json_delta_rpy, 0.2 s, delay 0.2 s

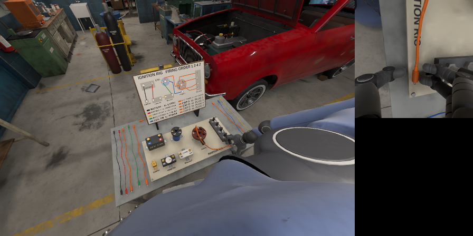R 305 -590 838, 23 3 -97, 97 -13 23, 32, tips 0 -29 162, 15 28 162, -15 23 161. Base. Camera 118 -44 1725, 56 -26 -79, -43 -90 -1

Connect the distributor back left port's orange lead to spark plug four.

{"arm": {"grip": 0.16, "index": {"index_x": 0.0, "index_y": -1.4, "index_z": -1.0}}}
